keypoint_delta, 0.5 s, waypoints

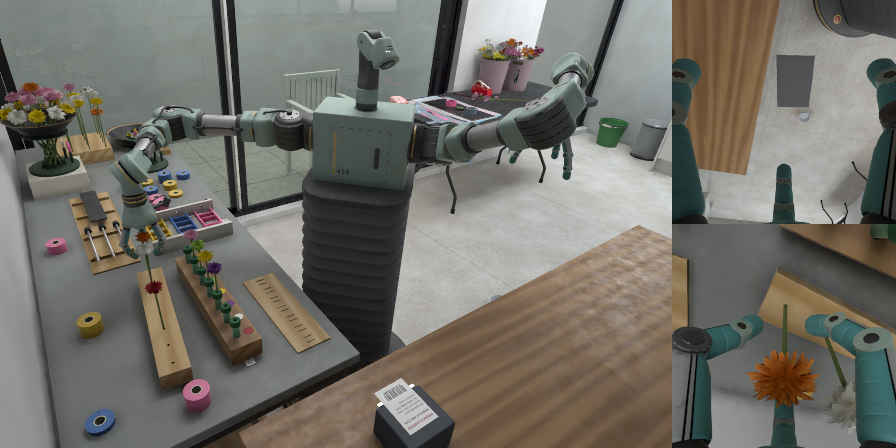R -507 723 1041, 0 100 1, 40 1 -92, 44, tips 0 -29 147, 25 15 147, -27 16 147. L 588 452 1128, 0 100 0, -98 0 20, 142, tips 0 82 147, 71 -41 147, -71 -41 147. Base. Camera 858, 2 51 86, 100 -4 0

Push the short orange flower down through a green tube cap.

R500504501507500482493500514t500510500i492495500m507496500 L501500501499500500499500500 B500500500
